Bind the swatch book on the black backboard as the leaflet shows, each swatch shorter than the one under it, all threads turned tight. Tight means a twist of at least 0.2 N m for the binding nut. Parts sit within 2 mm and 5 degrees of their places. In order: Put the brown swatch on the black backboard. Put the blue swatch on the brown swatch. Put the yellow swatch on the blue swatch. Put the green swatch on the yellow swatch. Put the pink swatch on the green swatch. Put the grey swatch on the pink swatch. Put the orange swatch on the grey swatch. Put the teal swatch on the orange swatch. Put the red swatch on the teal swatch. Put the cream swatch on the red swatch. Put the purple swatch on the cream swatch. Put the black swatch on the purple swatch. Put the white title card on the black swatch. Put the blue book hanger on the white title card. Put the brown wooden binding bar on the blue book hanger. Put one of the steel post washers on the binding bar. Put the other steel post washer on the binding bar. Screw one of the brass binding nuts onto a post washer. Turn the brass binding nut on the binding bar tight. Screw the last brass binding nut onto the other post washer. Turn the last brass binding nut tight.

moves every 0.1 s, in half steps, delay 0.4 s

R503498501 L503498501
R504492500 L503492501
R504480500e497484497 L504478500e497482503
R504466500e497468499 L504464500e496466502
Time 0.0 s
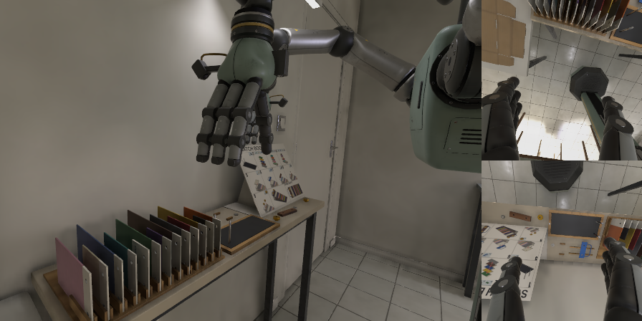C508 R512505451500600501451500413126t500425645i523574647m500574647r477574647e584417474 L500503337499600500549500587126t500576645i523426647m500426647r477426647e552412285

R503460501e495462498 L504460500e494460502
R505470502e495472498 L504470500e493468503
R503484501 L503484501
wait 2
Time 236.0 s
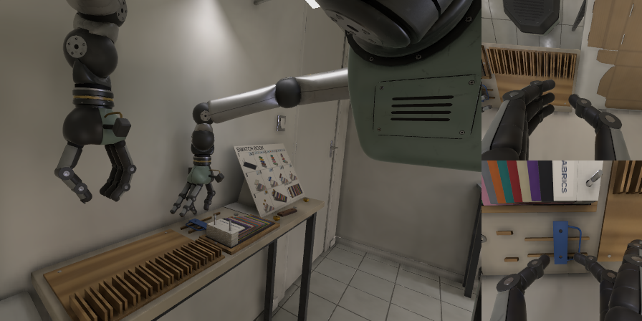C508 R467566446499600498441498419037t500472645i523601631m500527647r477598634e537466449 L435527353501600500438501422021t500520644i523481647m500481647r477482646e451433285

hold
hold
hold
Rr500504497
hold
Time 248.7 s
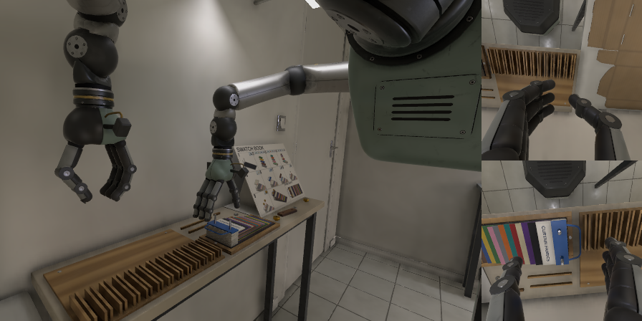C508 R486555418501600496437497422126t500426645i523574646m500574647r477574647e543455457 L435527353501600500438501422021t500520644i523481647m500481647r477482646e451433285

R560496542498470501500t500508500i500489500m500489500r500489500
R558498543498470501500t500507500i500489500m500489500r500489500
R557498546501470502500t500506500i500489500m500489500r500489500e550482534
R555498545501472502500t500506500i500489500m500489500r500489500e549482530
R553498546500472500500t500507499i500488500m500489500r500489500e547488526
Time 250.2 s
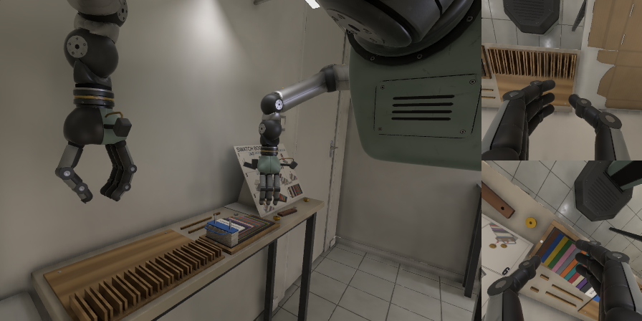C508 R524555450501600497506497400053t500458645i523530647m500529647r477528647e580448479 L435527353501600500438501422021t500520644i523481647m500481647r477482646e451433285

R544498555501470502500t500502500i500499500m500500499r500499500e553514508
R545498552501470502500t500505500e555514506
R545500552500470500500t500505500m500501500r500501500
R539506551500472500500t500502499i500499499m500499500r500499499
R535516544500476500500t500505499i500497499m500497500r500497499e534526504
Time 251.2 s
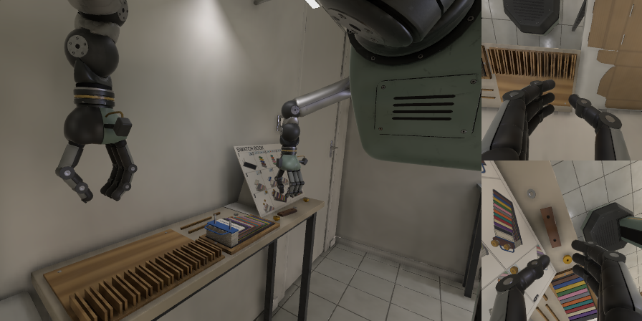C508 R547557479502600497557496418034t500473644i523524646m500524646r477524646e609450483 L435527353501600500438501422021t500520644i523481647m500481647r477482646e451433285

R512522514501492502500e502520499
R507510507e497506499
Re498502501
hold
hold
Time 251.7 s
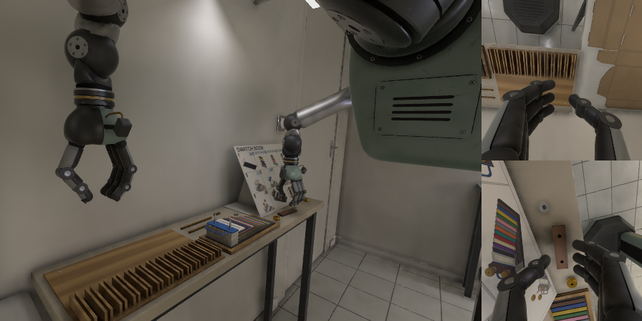C508 R551568487502600498567497426035t500473645i523525647m500525647r477526646e612457484 L435527353501600500438501422021t500520644i523481647m500481647r477482646e451433285

hold
hold
R499498498
R498498497
hold
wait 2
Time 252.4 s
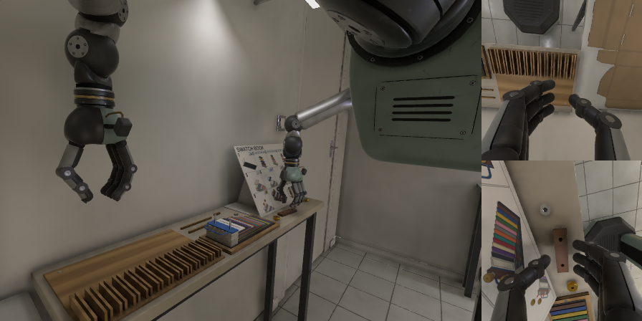C508 R551569487502600498568497427035t500473645i523526646m500526647r477526646e613458484 L435527353501600500438501422021t500520644i523481647m500481647r477482646e451433285

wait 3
R501508497
R502518496500502500500
R502524496
R502522496
R502512499
R502502499
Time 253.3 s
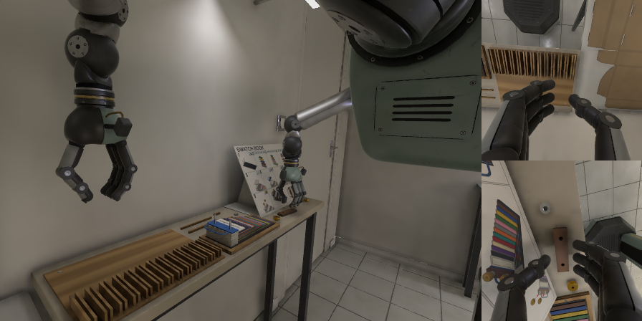C508 R551570487502600498568497427035t500473645i523526646m500526647r477526646e612458484 L435527353501600500438501422021t500520644i523481647m500481647r477482646e451433285

hold
hold
hold
R502502499
R502506499
R502510499
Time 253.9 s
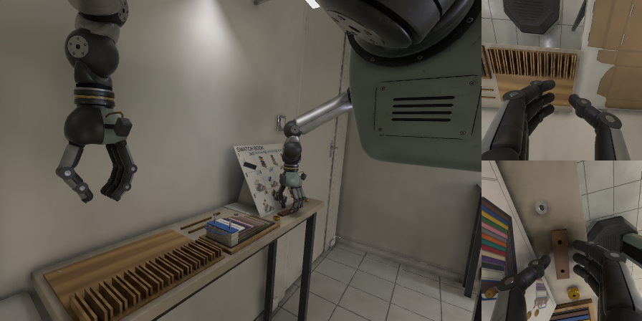C508 R551574487502600498567497426035t500473645i523526646m500526647r477526646e611460484 L435527353501600500438501422021t500520644i523481647m500481647r477482646e451433285

R502510499
R501510497
R501508497
R502508499
R502498499t500499500
hold
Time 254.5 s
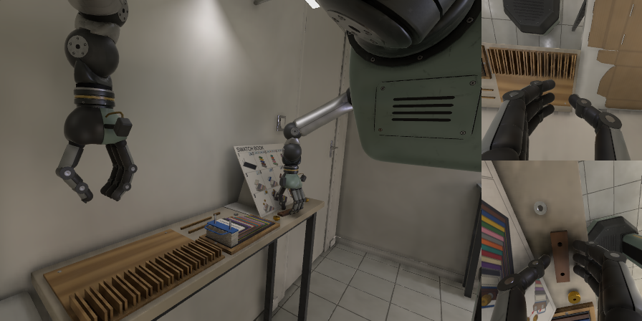C508 R551577487502600498567497426035t500473645i523526646m500526647r477526646e610461484 L435527353501600500438501422021t500520644i523481647m500481647r477482646e451433285

hold
hold
hold
hold
hold
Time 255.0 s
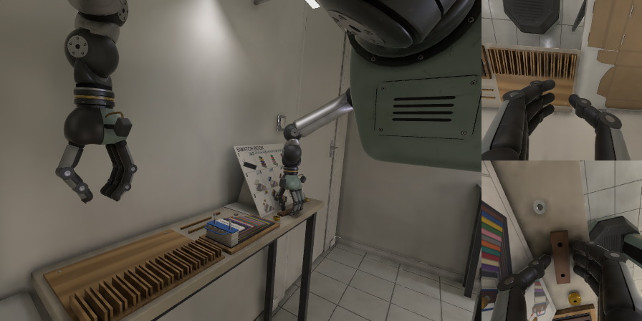C508 R551577487502600498567497426035t500473645i523526646m500526647r477526646e610462484 L435527353501600500438501422021t500520644i523481647m500481647r477482646e451433285

R502498499t500501500i500499500m500498499r500499500
Rt500505500i500495500m500494499r500495500
Rt500508500i500492500m500491500r500492500
Rt500511500i500489500m500489500r500489500
Rt500502500i500499500m500499500r500499500
Rt500504498i500499499m500499499r500499499
Rt500507496i500498498m500498498r500499498
Rt500508497r500497499
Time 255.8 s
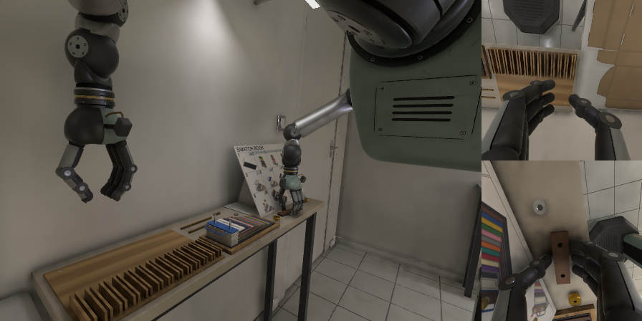C508 R551577487502600498567497426027t500476645i523522647m500521646r477522646e610462484 L435527353501600500438501422021t500520644i523481647m500481647r477482646e451433285

Ri500496499m500495499r500496499
hold
hold
R502488499
R501476497500502500500
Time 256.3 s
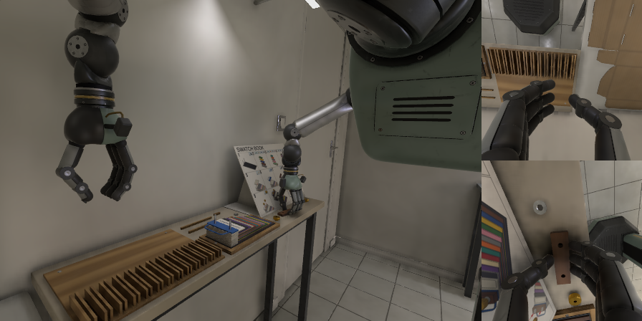C508 R551577487502600498567497426022t500480644i523519646m500519646r477520646e610462484 L435527353501600500438501422021t500520644i523481647m500481647r477482646e451433285

R493454490500506500500
R488434482502508499500
R479418473502514499500
R471410464500518500500
R467420457499522498500
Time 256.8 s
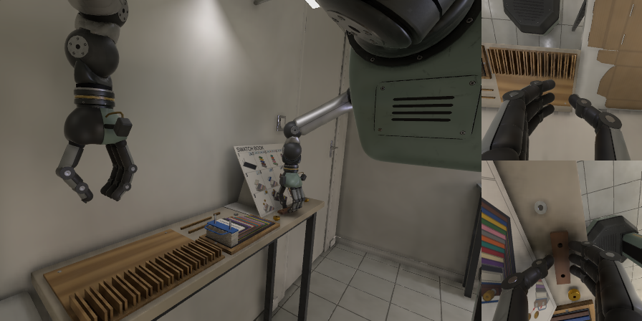C508 R551574486502600498566497425022t500479644i523519646m500519646r477519646e611461484 L435527353501600500438500422021t500520644i523481647m500481647r477482646e451433285

R462436451499524498500e460470498
R454460442500530500500e451478499
R448484434500534500500e438494498
R445496429500536500500e430502496
R444500427500536500500e421500490
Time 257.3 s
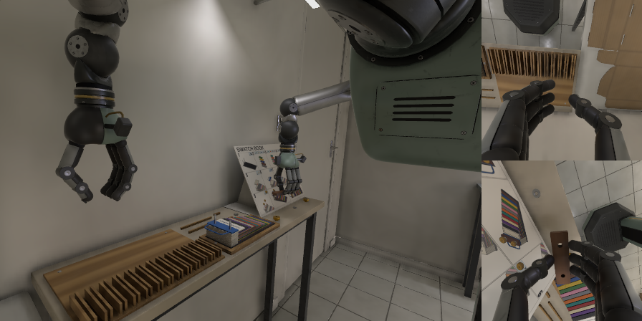C508 R543553478502600498553497415022t500479644i523519646m500519646r477519646e610453484 L435527353501600500438500422021t500520644i523481647m500481647r477482646e451433285

R444498427500538500500e418488485
R445498429500538500500e417490481
R443498430498536501500e423500479
R445500429498536501500e423508475
R445498429500538500500e423508472
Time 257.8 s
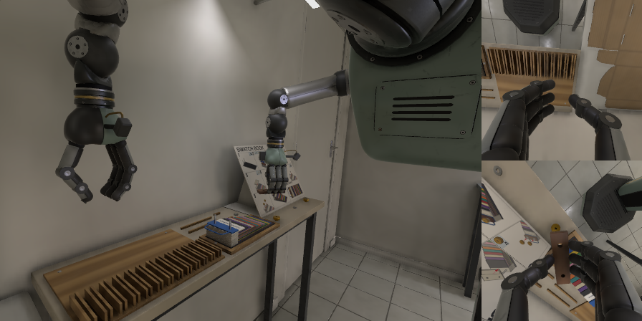C508 R528550459501600498523498403022t500479644i523519646m500519646r477519646e594450483 L435527353501600500438500422021t500520644i523481647m500481647r477482646e451433285

R443498430500538500500e421496464
R445498429498538501500e426490461
R445498429498538501500e429496459
R446498430500536500500
R447500432500534500500
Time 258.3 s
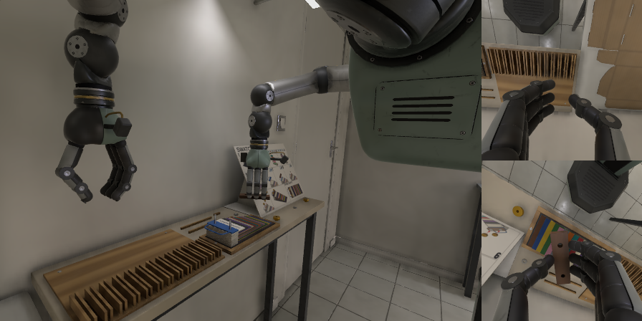C508 R512549440500600498488498401022t500479644i523519646m500519646r477519646e572450476 L435527353501600500438501422021t500520644i523481647m500481647r477482646e451433285

R453506440499532503500
R460514447499528503500
R467520455498524501500
R472520461498520501500
R478516471500516500500
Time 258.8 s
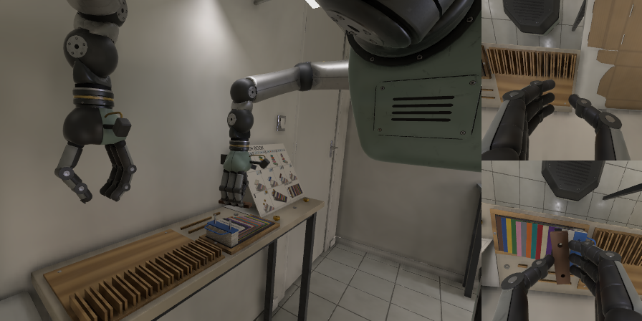C508 R496550421500600498455498411022t500479644i523519646m500519646r477519646e552450465 L435527353501600500438501422021t500520644i523481647m500481647r477482646e451433285

R487510480501510502500
R495506489501506502500
hold
hold
hold
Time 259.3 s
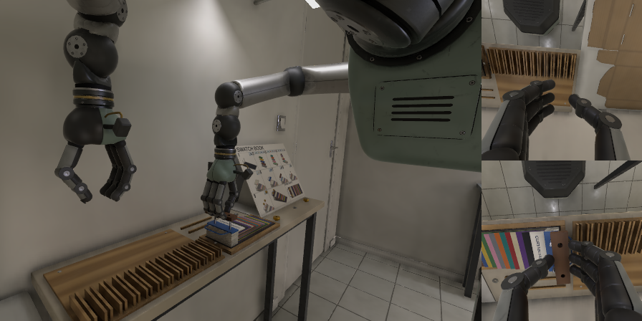C508 R487555411499600497438497421022t500479644i523519646m500519646r477519646e542456456 L435527353501600500438501422021t500520644i523481647m500481647r477482646e451433285

hold
hold
R504498502
hold
R504498502
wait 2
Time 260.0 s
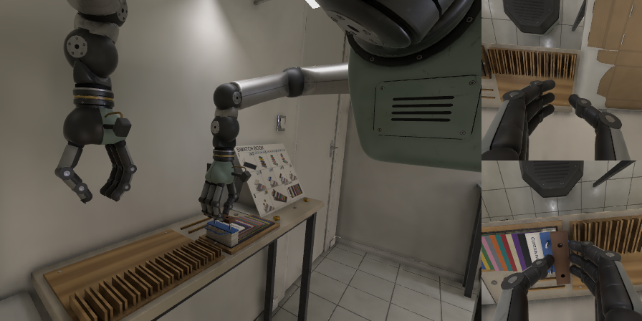C508 R486555410498600498437497422022t500479644i523519646m500519646r477519646e541457454 L435527353501600500438501422021t500520644i523481647m500481647r477482646e451433285

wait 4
R508500512
R510500522
R512500528e514494517
R511500527499500503500e516494516
R507500514
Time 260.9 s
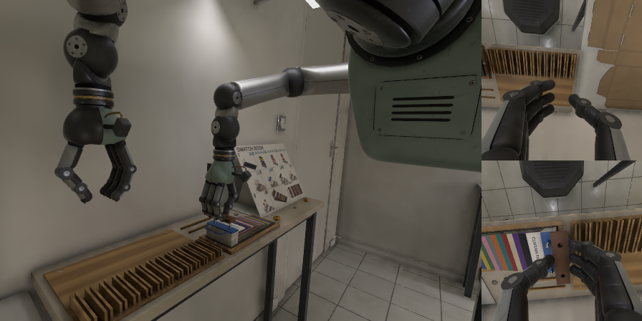C508 R486555410498600498437497422022t500479644i523519646m500519646r477519646e541457455 L435527353501600500438501422021t500520644i523481647m500481647r477482646e451433285

hold
hold
Rm500495498
hold
hold
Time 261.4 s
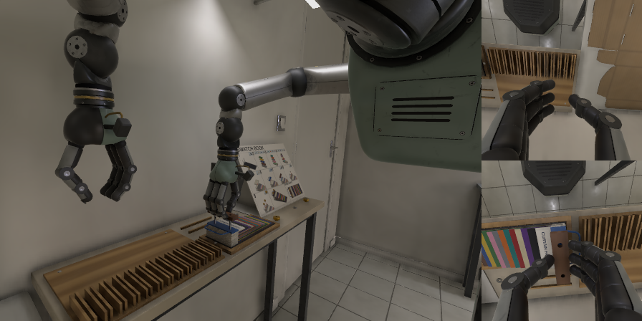C508 R488556416497600498437496422022t500479644i523519646m500519646r477519646e545456458 L435527353501600500438501422021t500520644i523481647m500481647r477482646e451433285

hold
hold
hold
R503500501
R503504501
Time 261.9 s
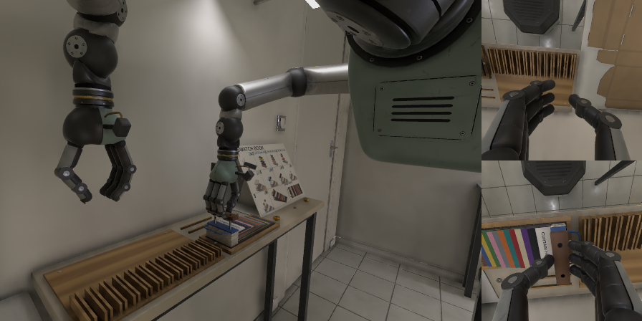C508 R488556416497600498437496422022t500479644i523519646m500519646r477519646e545456458 L435527353501600500438501422021t500520644i523481647m500481647r477482646e451433285

R503508501502500499500
R503510501
R503510501
R503508501
R503506501
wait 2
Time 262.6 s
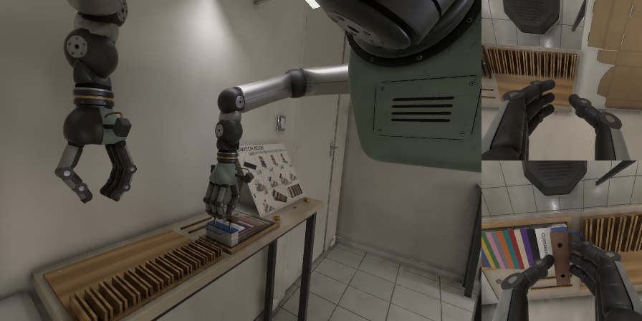C508 R488558416498600498437497422022t500479644i523519646m500519646r477519646e544457458 L435527353501600500438501422021t500520644i523481647m500481647r477482646e451433285

R503498501
hold
R503500501
R503506501
R503514501
R503518501
R504516499
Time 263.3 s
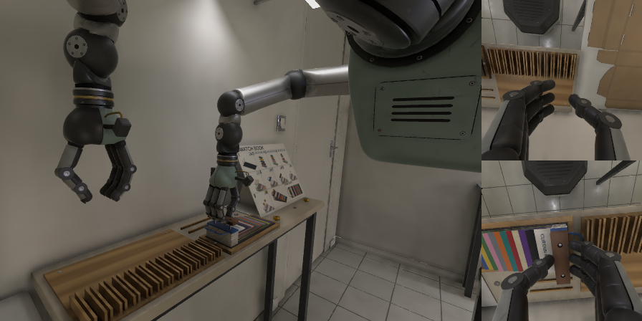C508 R488559416498600498437497422022t500479644i523519646m500519646r477519646e544458458 L435527353501600500438501422021t500520644i523481647m500481647r477482646e451433285

R504510499
R502504499t500504499i500498500m500497499r500498500
Rt500501500i500499500m500499500r500499500
Rt500499500i500501500m500501500r500501500
hold
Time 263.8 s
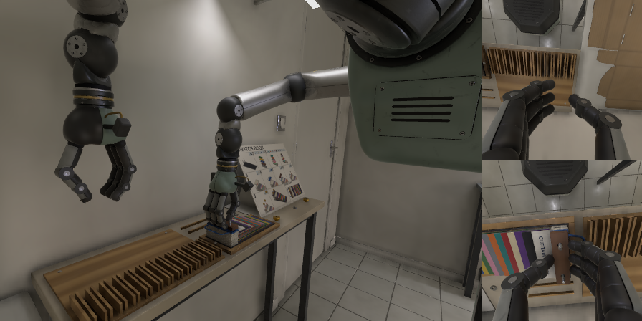C508 R488564416498600498437497422022t500479644i523519646m500519646r477519646e543461457 L435527353501600500438501422021t500520644i523481647m500481647r477482646e451433285

Rt500499500i500501500m500501500r500502500
Rt500499500i500502500m500501500
Rt500496500i500504500m500504500r500504500
hold
Rt500497500i500503500m500504500r500503500
Ri500502500r500502500
R503492501t500499500
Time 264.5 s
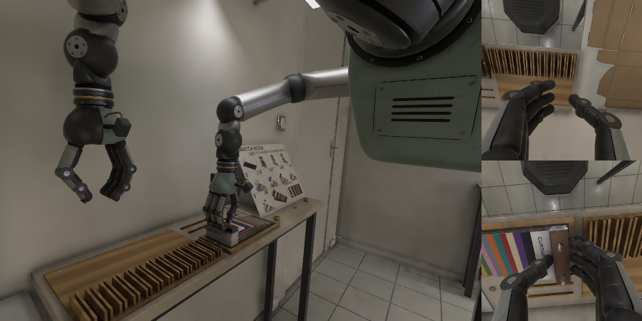C508 R488564416498600498437497422026t500477645i523521646m500520646r477521646e543461457 L435527353501600500438501422021t500520644i523481647m500481647r477482646e451433285

R503478501i500501500m500501500r500501500
R503464501
R503460501t500499500
R503466501
R503482501
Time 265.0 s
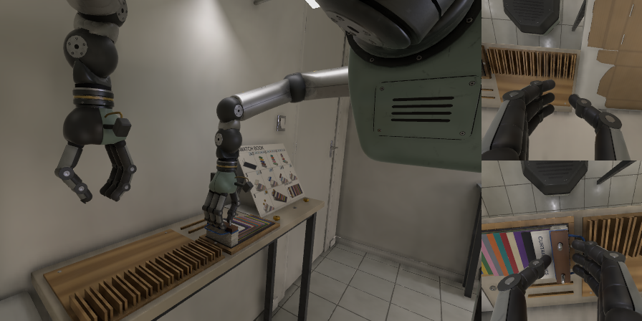C508 R488563416498600498437497422033t500474645i523525646m500525646r477525646e543461457 L435527353501600500438501422021t500520644i523481647m500481647r477482646e451433285

hold
R504498499
hold
Rt500502501i500500501m500500501r500500501
Rt500517501i500498504m500498504r500498504
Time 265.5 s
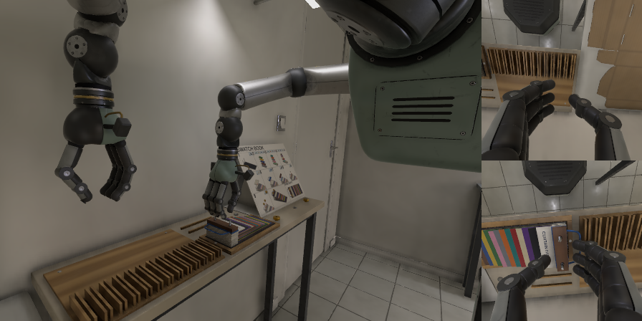C508 R488556416498600498437497422034t500473645i523525647m500525646r477525646e544457458 L435527353501600500438501422021t500520644i523481647m500481647r477482646e451433285

Rt500536501i500492506m500492507r500492507
Rt500554492i500486507m500486507r500486507
Rt500553485i500487505m500487505r500487505
hold
Rt500524486m500490500
Rt500516489i500496499m500487499r500496499
Rt500509492i500492493m500480493r500494494
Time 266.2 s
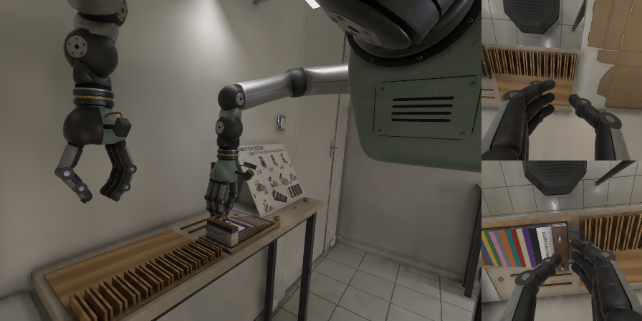C508 R488555416498600498437497422005t500499648i523521653m500521653r477521653e544457458 L435527353501600500438501422021t500520644i523481647m500481647r477482646e451433285

Rt500497497i500494479m500476479r500493480
Rt500486500i500500462m500479461r500496462
Rt500478503i500504462m500483457r500505463
Rt500483502i500509474m500484464r500509475
Rt500489501i500507489m500490478
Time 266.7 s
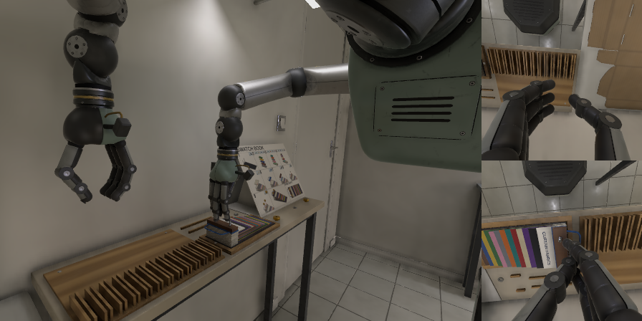C508 R488555416498600498437497422000t500520644i523509654m500530657r477509654e544457458 L435527353501600500438501422021t500520644i523481647m500481647r477482646e451433285

Rt500493500i500505496r500505497
Rt500495501m500501496r500503497
R502498506r500502497
R499498520502504496500t500499501m500498496e495488496
R499500542506510491500t500500501e488472486
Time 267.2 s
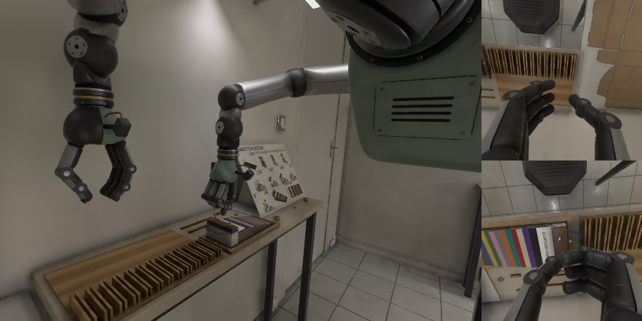C508 R488555416498600498437497422000t500503643i523508610m500512613r477508612e544457458 L435527353501600500438501422021t500520644i523481647m500481647r477482646e451433285

R500500572510516486500m500499499e487474485
R505498590512518485500e492476488
R509498600512518485500e490474485
R516500603513518484500t500501501m500499499e492484488
R519498600513516487500e492498491
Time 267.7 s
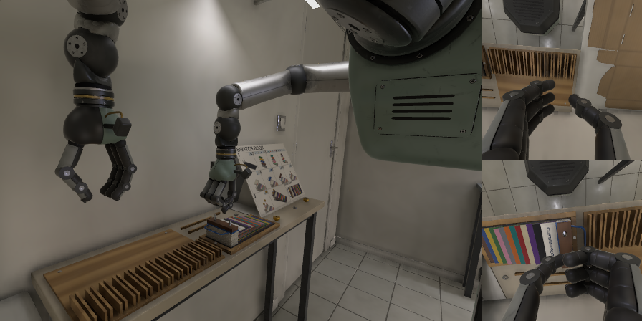C508 R488556421501600500435501424000t500499644i523511608m500513609r477511608e543453457 L435527353501600500438501422021t500520644i523481647m500481647r477482646e451433285

R524500600513514487500
R524500597512514489500t500501500
R524506590511512491500
R522516572509508492500
R519528553507506493500
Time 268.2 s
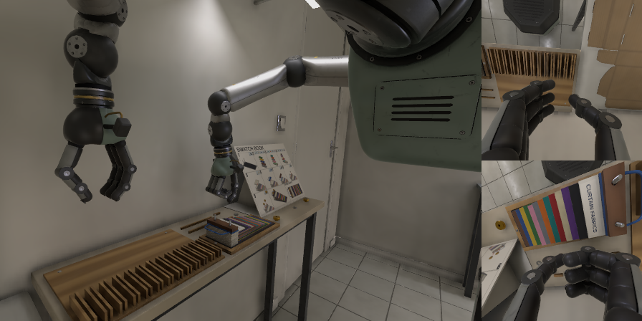C508 R491556448517598510424519437000t500499645i523511608m500512608r477511608e542449455 L435527353501600500438501422021t500520644i523481647m500481647r477482646e451433285

R516536538505506497500
R514542532504504499500
R514544532504502499500
R513540527503502498500
R511530519
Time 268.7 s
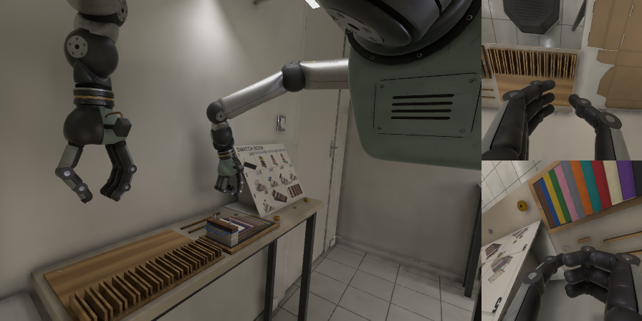C508 R497559469527595516421531447000t500500645i523511608m500511608r477511608e541453455 L435527353501600500438501422021t500520644i523481647m500481647r477482646e451432285

R507518510502502499500
R505506504
hold
hold
hold
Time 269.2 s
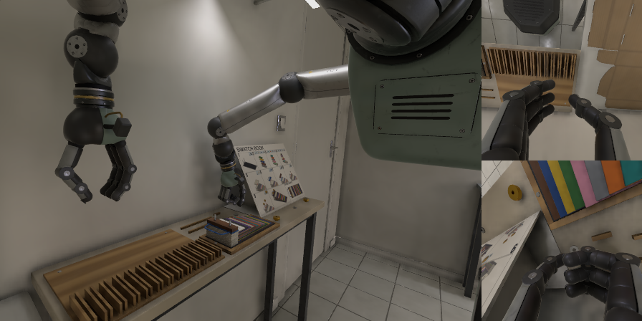C508 R499570477529594517420534450000t500500645i523511608m500511608r477511608e540462454 L435527353501600500438501422021t500520644i523481647m500481647r477482646e451432285

hold
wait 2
R503508501
R503516501
R502520499
R500518500501500502500
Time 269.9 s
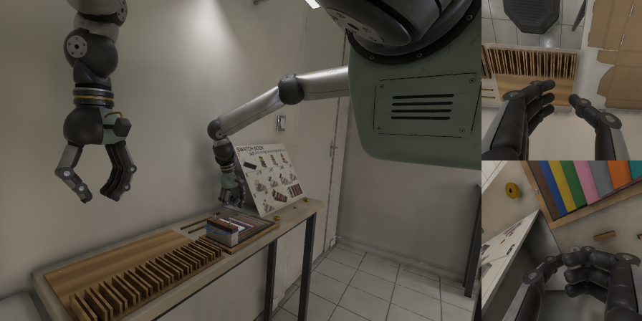C508 R500571478530594518420534451000t500500645i523511608m500511608r477511608e540463453 L435527353501600500438501422021t500520644i523481647m500481647r477482646e451432285

hold
R504502499
hold
hold
hold
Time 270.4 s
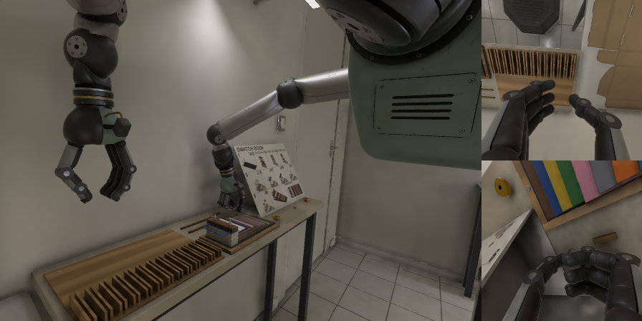C508 R499575478529594518420534451000t500500645i523511608m500511608r477511608e539467452 L435527353501600500438501422021t500520644i523481647m500481647r477482646e451432285

hold
R503500498
R503504498
R503508501
R503510501
R504510499
R504498499
hold
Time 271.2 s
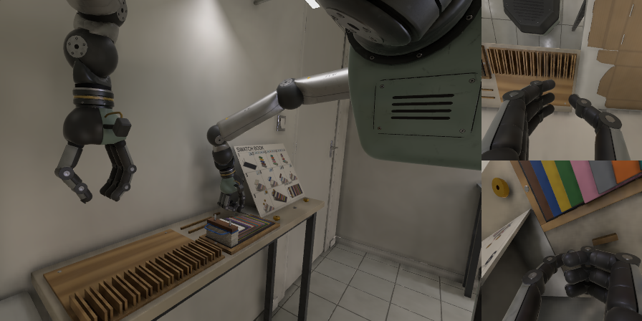C508 R499576478529594518420534451000t500500645i523511608m500511608r477511608e539467451 L435527353501600500438501422021t500520644i523481647m500481647r477482646e451432285

hold
hold
hold
hold
hold
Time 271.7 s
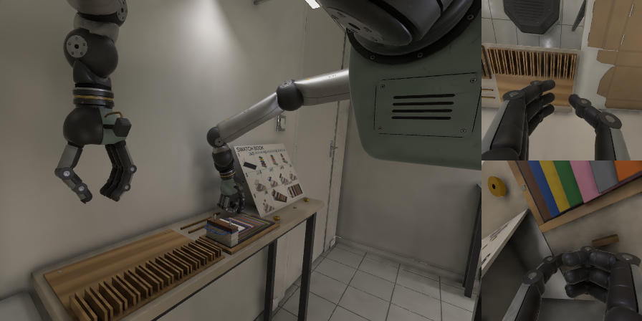C508 R499577478529594518420534451000t500500645i523511608m500511608r477511608e538469451 L435527353501600500438501422021t500520644i523481647m500481647r477482646e451432285

hold
R502496499
R497496495
R492496491
R491498489
R488498489
R489500491
R490498492
